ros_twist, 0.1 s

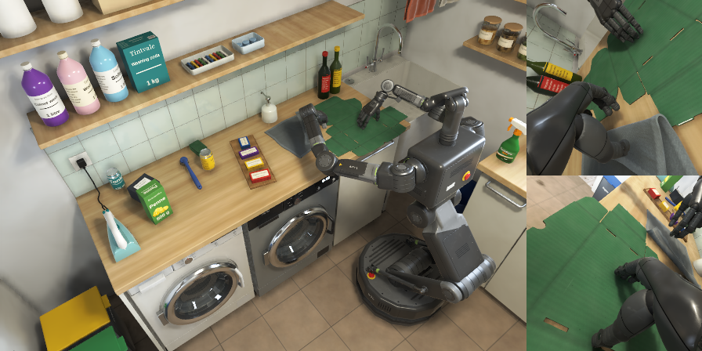R 545 -158 15, 1 2 -100, -1 100 2, 96, tips 15 -10 123, 21 106 124, 4 107 125, -13 107 122, -28 104 102. L 643 140 76, 25 -4 -97, -11 99 -7, 48, tips 15 -15 124, 23 -79 125, 6 -79 125, -10 -40 66, -21 -39 60. Base. Camera -590 1220 1401, 61 -35 -72, -56 -82 -8

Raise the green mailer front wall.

right_twist: {linear: {x: 0.000, y: 0.000, z: 0.000}, angular: {x: 0.00, y: 0.00, z: 0.00}}
right_gripper: {position: 0.096}
right_thumb: {thumb_x: 0.000, thumb_y: 0.000, thumb_z: 0.000}
right_index: {index_x: 0.000, index_y: 0.000, index_z: 0.000}
right_middle: {middle_x: 0.000, middle_y: 0.000, middle_z: 0.000}
right_ring: {ring_x: 0.000, ring_y: 0.000, ring_z: 0.000}
right_little: {little_x: 0.000, little_y: 0.000, little_z: 0.000}
left_twist: {linear: {x: -0.141, y: -0.116, z: 0.013}, angular: {x: -0.21, y: -0.06, z: 0.68}}
left_gripper: {position: 0.048}
left_thumb: {thumb_x: 0.000, thumb_y: 0.000, thumb_z: 0.000}
left_index: {index_x: 0.000, index_y: 0.000, index_z: 0.000}
left_middle: {middle_x: 0.000, middle_y: 0.000, middle_z: 0.000}
left_ring: {ring_x: 0.000, ring_y: 0.000, ring_z: 0.000}
left_little: {little_x: 0.000, little_y: 0.000, little_z: 0.000}
cmd_vel: {linear: {x: 0.000, y: 0.000}, angular: {z: 0.00}}
